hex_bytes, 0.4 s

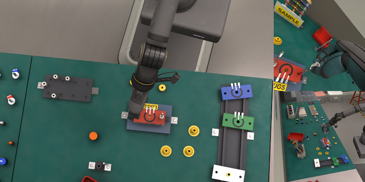R -8 1218 200, -1 100 -7, -44 -7 -90, 6, tips 13 30 104, 18 49 105, 4 49 105. Base. Camera 1344, -1 98 21, 100 1 0

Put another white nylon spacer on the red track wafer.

7FF7DD9E280F96B7F7FFF800800800800800800800800800800800800
